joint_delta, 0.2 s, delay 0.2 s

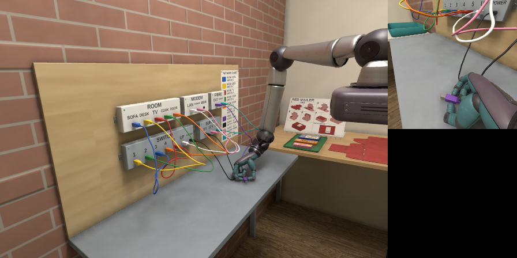R joints 24 89 7 85 -103 -43 58, 448 55 820, -33 45 -83, 81 59 0, 8, tips 18 30 107, 18 61 108, 6 44 74, -10 40 66, -22 39 60. Torso joints 908. Base. Camera 56 868 1278, 61 -75 -24, -78 -62 -4

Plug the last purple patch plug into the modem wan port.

R500500500500500500500493t500506499i501491498m500500500r500500500l500500500 B500500500
